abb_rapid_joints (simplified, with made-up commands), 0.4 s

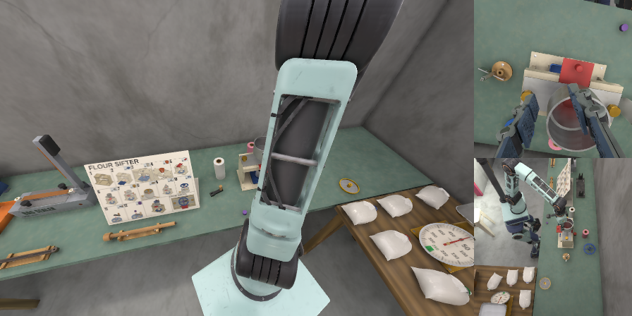R joints 45 15 -5 104 2 61 123, 324 -335 286, 0 1 -100, -11 99 1, 45. Torso joints 372. Base. Camera -12 94 728, 59 -36 -73, -52 -85 0
MoveAbsJ [44.6,14.8,-5.1,104.3,1.9,61.2,123.2], v10, fine, tool0;
g_MoveTo 44.6;
Set_torso [371.6];
Set_base [0.0,0.0,0.0];

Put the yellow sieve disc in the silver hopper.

MoveAbsJ [54.2,22.9,-8.7,101.7,4.1,55.6,107.0], v300, fine, tool0;
